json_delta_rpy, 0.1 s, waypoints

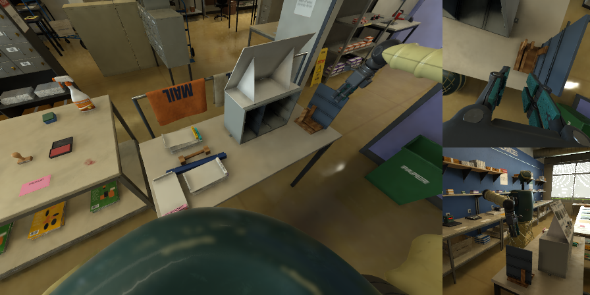R 919 -518 308, 18 14 -97, 60 -80 -1, 36. Base. Head 8 51. Camera 125 9 766, 62 9 -78, 14 -99 0

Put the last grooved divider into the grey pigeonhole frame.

{"arm": {"position": {"x": 32.3, "y": -62.3, "z": 12.1}, "rotation": {"roll": -0.7, "pitch": 0.2, "yaw": -0.1}}, "head": {"pan": 0.1, "tilt": 0.0}}
